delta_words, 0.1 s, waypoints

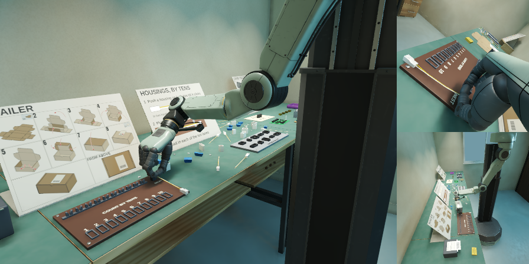R -145 355 760, -14 97 -20, -52 -24 -82, 0, tips 23 49 128, 25 63 130, 8 54 75, -14 51 67. Base. Camera 1157, 0 26 96, 100 2 0

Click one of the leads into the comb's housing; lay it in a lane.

R left 4 away 4 tipleft 1 open 1t501511494i502491494m500499501r500499501 B501500500
